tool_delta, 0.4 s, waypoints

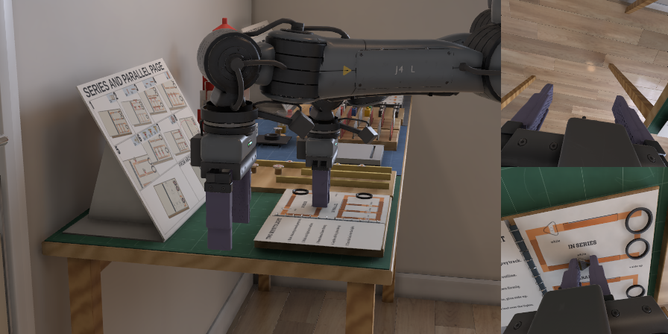R 135 431 1424, 0 100 0, 21 0 98, 18. L -25 319 936, 0 100 0, 20 0 98, 94. Base. Camera 466, 0 25 97, 100 0 0

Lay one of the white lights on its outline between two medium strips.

R500500500500500500506
